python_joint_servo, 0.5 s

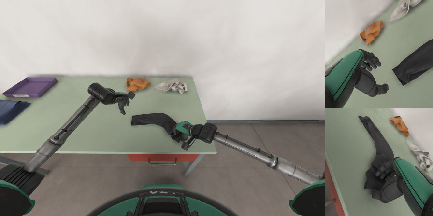R joints 22 51 -57 115 28 -44 25, 392 -97 816, 4 5 -100, 80 60 6, 36, tips 15 21 124, 21 72 125, 4 72 125, -13 72 122, -27 74 109. L joints 23 38 -26 113 24 -80 35, 500 206 938, -1 0 -100, -100 0 1, 52, tips 15 -13 124, 21 -80 125, 4 -81 125, -13 -81 121, -28 -83 110. Torso joints 334. Base. Head 0 46. Camera 99 0 1389, 67 0 -75, 0 -100 0
right.servo_j([0.388, 0.885, -0.994, 2.004, 0.486, -0.766, 0.443])
right.gripper.move(0.036)
right.move_thumb(0.015, 0.021, 0.124)
right.move_index(0.021, 0.072, 0.125)
right.move_middle(0.004, 0.072, 0.125)
right.move_ring(-0.013, 0.072, 0.122)
right.move_little(-0.027, 0.074, 0.109)
left.servo_j([0.401, 0.665, -0.459, 1.966, 0.427, -1.392, 0.603])
left.gripper.move(0.052)
left.move_thumb(0.015, -0.013, 0.124)
left.move_index(0.021, -0.080, 0.125)
left.move_middle(0.004, -0.081, 0.125)
left.move_ring(-0.013, -0.081, 0.121)
left.move_little(-0.028, -0.083, 0.110)
torso.move(0.334)
base.move(0.000, 0.000, 0.000)
head.move(-0.001, 0.799)

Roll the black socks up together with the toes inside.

right.servo_j([0.384, 0.872, -0.994, 1.987, 0.467, -0.745, 0.444])
right.gripper.move(0.013)
right.move_thumb(0.015, 0.026, 0.124)
right.move_index(0.021, 0.064, 0.125)
right.move_middle(0.004, 0.064, 0.125)
right.move_ring(-0.013, 0.062, 0.122)
right.move_little(-0.027, 0.064, 0.109)
left.servo_j([0.403, 0.663, -0.459, 1.963, 0.428, -1.391, 0.602])
left.move_thumb(0.015, -0.012, 0.124)
left.move_ring(-0.013, -0.081, 0.122)
head.move(0.000, 0.799)
